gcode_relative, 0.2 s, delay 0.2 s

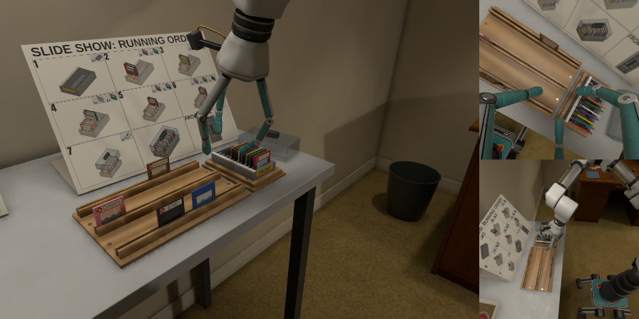R 550 -136 105, 31 -1 -95, -1 -100 1, 64, tips 0 -38 199, 33 20 199, -33 19 199. Base. Camera 153 262 350, 60 -67 -45, -75 -67 0

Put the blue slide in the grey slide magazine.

G91 G1 X-8.4 Y15.3 Z-0.4 A-1.8 B5.0 C15.9 S64.3
